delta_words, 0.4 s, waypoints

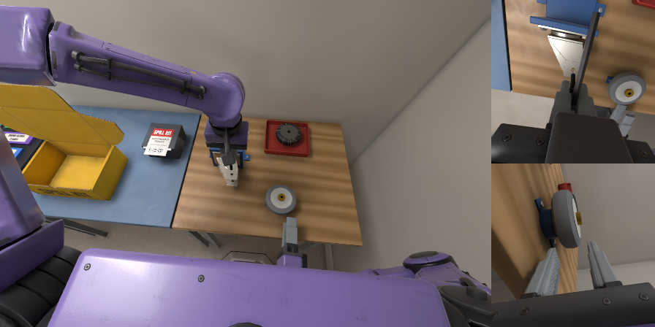R 131 607 138, 15 8 99, 4 -100 7, 41. L -43 467 288, -1 100 -1, 100 1 -9, 12. Base. Head 5 60. Camera 657, 0 87 50, 100 0 0

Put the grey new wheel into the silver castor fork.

R left 27 down 8 near 9 tipaway 3 ccw 4 tipright 2 L right 0 close 12
